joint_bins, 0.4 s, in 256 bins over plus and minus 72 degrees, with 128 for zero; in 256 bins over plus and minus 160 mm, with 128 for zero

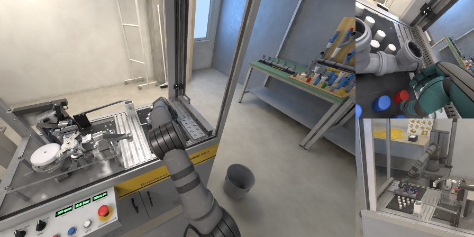R joints -15 45 -32 75 -10 41 56, 620 -123 43, -2 -1 -100, 59 -81 0, 30, tips 13 18 104, 18 61 105, 3 61 105. Torso joints 496. Base. Camera 17 123 619, 69 -33 -65, -43 -90 0

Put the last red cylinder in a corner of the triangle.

137 98 137 144 129 126 92 254 128 110 127 128 144 128 128 145 128 128 128 128 128
